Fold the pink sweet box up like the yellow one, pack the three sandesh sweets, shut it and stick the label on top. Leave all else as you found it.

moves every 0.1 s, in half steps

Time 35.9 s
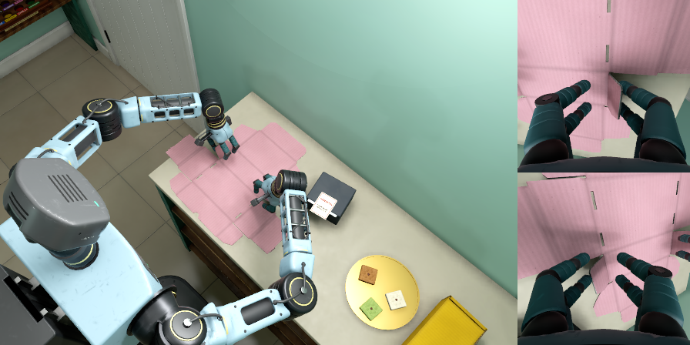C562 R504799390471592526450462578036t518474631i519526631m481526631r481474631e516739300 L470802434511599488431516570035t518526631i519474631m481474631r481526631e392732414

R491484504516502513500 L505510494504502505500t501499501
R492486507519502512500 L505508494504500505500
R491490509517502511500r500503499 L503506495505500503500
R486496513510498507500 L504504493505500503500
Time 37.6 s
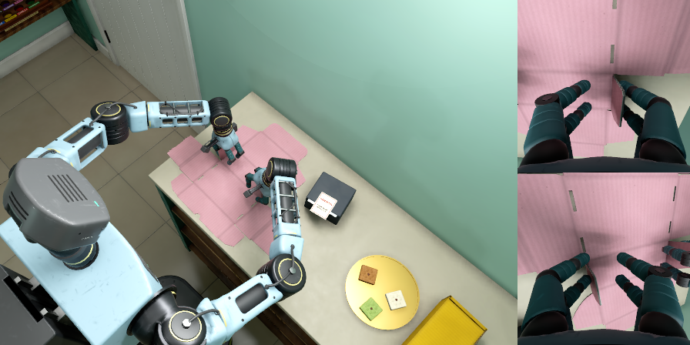C562 R498801397472594519444468576036t518474631i519526631m481526631r481473631e511738310 L473804431506600494430508571036t518526631i519474631m481474631r481526631e398733412

R496504507504492502500 L510496480485500485500t501499500
R492506512508490506500r500502499 L515494476476500476500r500498500
R491504513512492508500 L516492477472500472500
R489502512514494512500 L515492481468500470500
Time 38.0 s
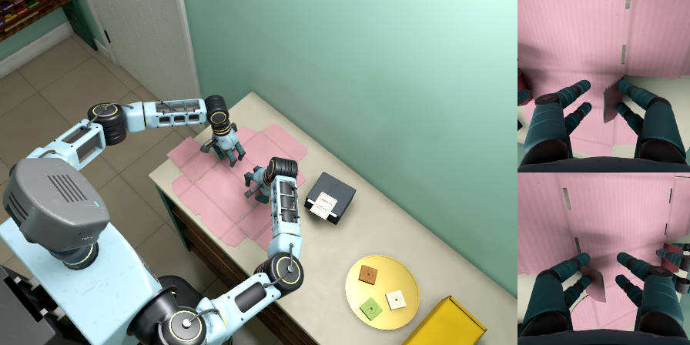C562 R497802399468592521441463572036t518474631i519526631m481526631r481473631e509739311 L475804428517597483432524569036t519526631i519474631m481474631r481527631e395735412

R490502511516494513500 L510494485470500471500
R491500509519496516500 L508496488470500471500r500497500e486516497
R492502507521496520500r500504500 L507500490471500469500
R491506509526500525500 L507506490471500469500t499500500
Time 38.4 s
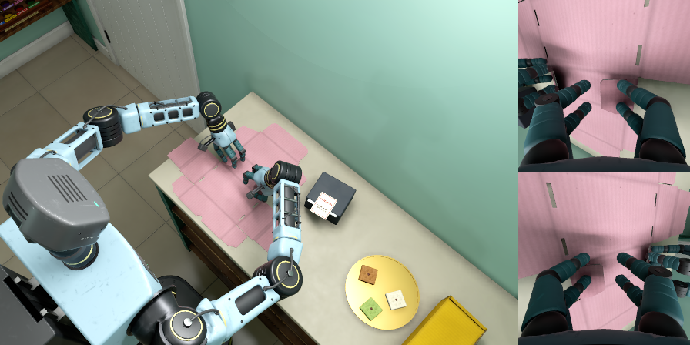C562 R495802401459587529443451566036t518474631i519526631m481526631r481474631e509742309 L478803425533588466438548563035t519525631i519474631m481474631r481526631e391738412

R488510510528502528500 L509510487469500468500r500497500
R490512511529504526500 L510512485472500472500
R491510509525504522500 L509510487476500476500t500501500
R493508505515502515500r500499501 L506508489485500485500r500501500
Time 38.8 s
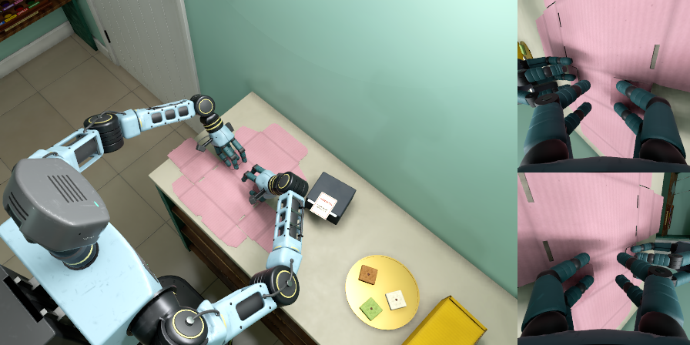C562 R493803403449575541452435558036t518474631i519526631m481526631r481477630e507747306 L479804424546576453447565554034t518524631i519474631m481474631r481523631e392742409

R496500500r500497501 L503502490r500503500
R503470495503500504500e514490489 L497474496r500504500
R509436487r500494502 L487440504t500504501r500505500
R520412474498502499500r500494501 L472412515502500501500t500503501
